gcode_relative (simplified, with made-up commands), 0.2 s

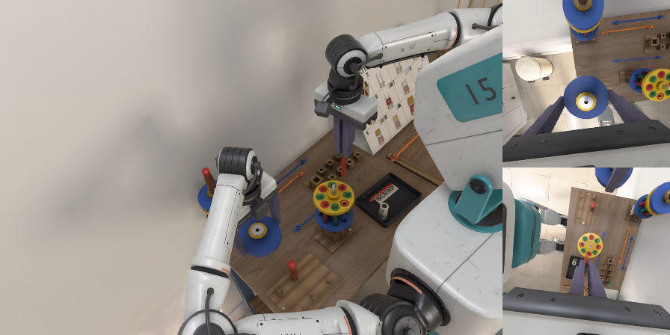R 379 12 1130, 0 -1 -100, 99 11 0, 9. L 388 281 1037, 0 0 -100, 11 -99 0, 105. Base. Camera -44 459 1806, 60 -28 -75, -59 -79 -17

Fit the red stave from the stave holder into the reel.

T1 G91 G1 X-18.9 Y14.6 Z-9.5 A0.0 B0.0 C0.0 S0.0
T2 G91 G1 X0.0 Y0.0 Z0.0 A0.0 B0.0 C0.0 S95.3
